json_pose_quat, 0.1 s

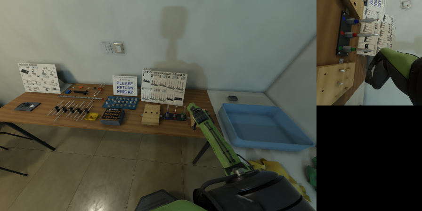R 557 -449 146, 30 -72 -62, 93 36 4, 0, tips 18 37 107, 19 52 108, 7 45 63, -10 43 56. Base. Head -17 45. Camera 128 -24 737, 67 -20 -71, -29 -96 0
{"arm": {"position": [0.557, -0.449, 0.146], "rotation": [0.367, 0.518, 0.737, -0.232], "gripper": 0.000, "thumb": [0.018, 0.037, 0.107], "index": [0.019, 0.052, 0.108], "middle": [0.007, 0.045, 0.063], "ring": [-0.010, 0.043, 0.056]}, "base": [0.000, 0.000, 0.000], "head": [-0.293, 0.791]}

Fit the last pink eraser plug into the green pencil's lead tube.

{"arm": {"position": [0.568, -0.441, 0.158], "rotation": [0.460, 0.416, 0.748, -0.239], "thumb": [0.019, 0.049, 0.099], "index": [0.021, 0.040, 0.100], "middle": [0.007, 0.045, 0.064], "ring": [-0.010, 0.043, 0.057]}}
